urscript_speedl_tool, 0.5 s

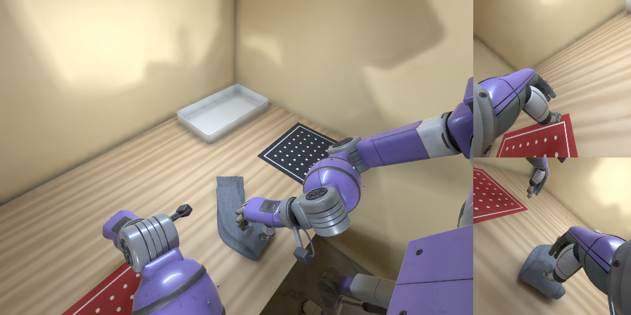R 50 528 244, -9 100 3, -86 -10 50, 35, tips 15 22 124, 21 72 125, 4 72 125, -12 72 121. L -233 511 218, -12 99 7, 84 14 -52, 35, tips 15 -21 124, 21 -72 126, 4 -71 125, -13 -73 121. Base. Camera 596, 1 72 69, 100 -2 0

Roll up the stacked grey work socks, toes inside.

speedl(in_tool([-0.001, -0.040, 0.004, -0.47, 0.00, -0.10]), a=5) # right
rq_move(162) # right
set_thumb([0.000, 0.000, 0.000]) # right
set_index([0.000, 0.000, 0.000]) # right
set_middle([0.000, 0.000, 0.000]) # right
set_ring([0.000, 0.000, 0.000]) # right
speedl(in_tool([0.000, 0.000, 0.000, 0.00, 0.00, 0.00]), a=5) # left
rq_move(162) # left
set_thumb([0.000, 0.000, 0.000]) # left
set_index([0.000, 0.000, 0.000]) # left
set_middle([0.000, 0.000, 0.000]) # left
set_ring([0.000, 0.000, 0.000]) # left
set_base([0.000, 0.000, 0.000])
